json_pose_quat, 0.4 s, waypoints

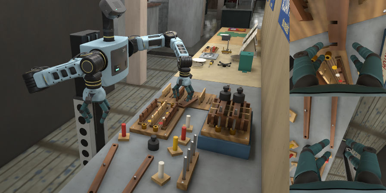R 273 -501 217, 0 0 -100, -94 -34 0, 38, tips 19 -27 131, 19 27 131, -19 27 131, -19 -27 131. L 459 156 80, 0 -2 -100, 96 -27 0, 69, tips 19 43 131, 19 -43 131, -19 -43 131, -19 43 131. Base. Camera 797 -1253 693, -36 85 -39, 92 39 0
{"right": {"position": [0.273, -0.501, 0.217], "rotation": [0.000, 0.819, -0.574, -0.002], "gripper": 0.038, "thumb": [0.019, -0.027, 0.131], "index": [0.019, 0.027, 0.131], "middle": [-0.019, 0.027, 0.131], "ring": [-0.019, -0.027, 0.131]}, "left": {"position": [0.459, 0.156, 0.080], "rotation": [0.006, 0.796, 0.605, -0.006], "gripper": 0.069, "thumb": [0.019, 0.043, 0.131], "index": [0.019, -0.043, 0.131], "middle": [-0.019, -0.043, 0.131], "ring": [-0.019, 0.043, 0.131]}, "base": [0.000, 0.000, 0.000]}

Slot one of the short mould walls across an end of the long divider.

{"right": {"position": [0.272, -0.501, 0.217]}, "left": {"position": [0.459, 0.156, 0.062], "rotation": [0.008, 0.795, 0.607, -0.004], "gripper": 0.068, "thumb": [0.019, 0.042, 0.131], "middle": [-0.019, -0.042, 0.131], "ring": [-0.019, 0.042, 0.131]}}
